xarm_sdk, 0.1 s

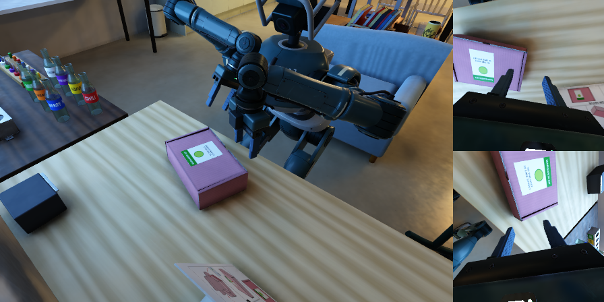R 350 -49 177, 49 -14 -86, 83 -22 51, 59. L 459 172 205, 0 0 -100, 28 96 0, 60. Base. Camera 870 500 671, -53 -51 -68, -71 71 2
right.set_servo_cartesian([349.8, -48.9, 176.9, 149.6, 0.5, 74.7])
right.set_gripper_position(459)
left.set_servo_cartesian([459.3, 172.0, 204.6, -180.0, 0.1, 164.0])
left.set_gripper_position(464)
base.move(0.0, 0.0, 0.0)

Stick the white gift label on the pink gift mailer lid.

finish()
